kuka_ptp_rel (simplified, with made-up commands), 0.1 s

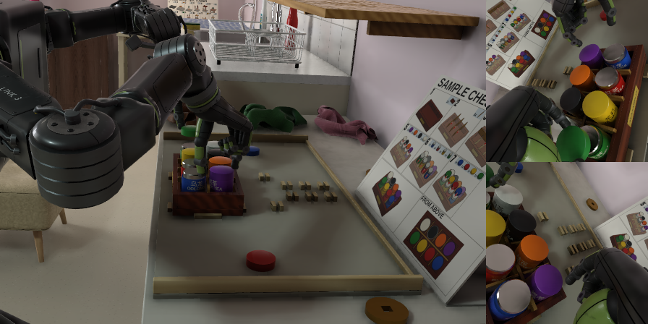R joints 75 51 -67 124 -114 75 -144, 439 -121 888, -1 -1 -100, 82 57 -1, 39, tips 15 9 124, 15 84 126, 7 44 74, -10 40 65, -21 39 59. L joints 99 51 -92 130 74 -61 41, 397 85 902, 0 0 -100, -72 69 0, 26, tips 15 -18 124, 15 -73 125, 7 -45 63, -10 -42 56, -22 -42 51. Torso joints 305. Base. Camera 347 -1031 1208, 14 94 -32, 99 -12 6

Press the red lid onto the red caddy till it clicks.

R: PTP_REL {A1 -0.79, A2 3.40, A3 0.70, A4 -1.17, A5 1.20, A6 -1.50, A7 -2.71}
L: PTP_REL {A1 -0.28, A2 -0.63, A3 -0.12, A4 -0.09, A5 -0.66, A6 -0.03, A7 0.65}
L: GRIP(10.4)
